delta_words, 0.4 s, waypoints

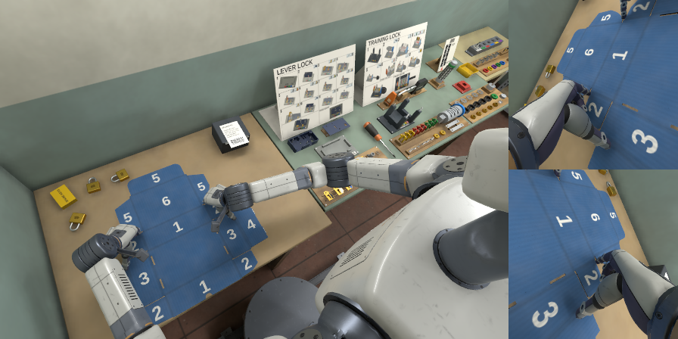R -13 914 395, 21 98 4, -84 16 52, 72, tips 15 -12 123, 15 106 123, 6 44 74, -10 40 66, -21 39 60. L -274 914 249, -2 99 -16, -8 -16 -98, 71, tips 15 12 123, 13 -104 124, 6 -44 74, -10 -40 67, -21 -39 60. Base. Camera 934, 10 84 53, 99 -12 0

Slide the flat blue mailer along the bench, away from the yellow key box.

R right 46 down 1 away 19 ccw 1 tipright 1 close 1t500500500i502499501m500500500r500500500l500500500 L right 51 down 1 away 14 ccw 1 close 1t500500500i505503501m500500500r500500500l500501501 B500500500
